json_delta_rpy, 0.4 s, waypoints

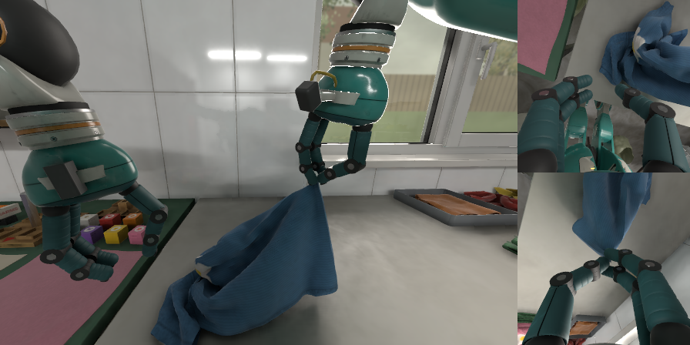R 462 -100 1007, 25 7 -97, 75 61 24, 0, tips 0 -1 142, 12 9 146, -12 1 143. L 392 172 922, 9 -14 -99, 41 -90 16, 30, tips 0 24 145, 12 -23 146, -12 -23 147. Base. Head 0 15. Camera 202 0 1083, 97 0 -26, 0 -100 0

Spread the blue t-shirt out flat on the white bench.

{"right": {"position": {"x": 2.5, "y": -9.2, "z": 23.7}, "rotation": {"roll": -0.5, "pitch": -2.0, "yaw": -2.0}, "thumb": {"thumb_x": 0.0, "thumb_y": 17.1, "thumb_z": -10.8}, "index": {"index_x": 0.0, "index_y": -17.9, "index_z": -8.9}, "middle": {"middle_x": 0.0, "middle_y": -10.2, "middle_z": -5.3}}, "left": {"position": {"x": -0.2, "y": -0.1, "z": -0.4}, "thumb": {"thumb_x": 0.0, "thumb_y": 0.4, "thumb_z": 0.1}, "index": {"index_x": 0.0, "index_y": -0.8, "index_z": 0.1}, "middle": {"middle_x": 0.0, "middle_y": 0.1, "middle_z": 0.1}}, "head": {"pan": 0.1, "tilt": 0.0}}
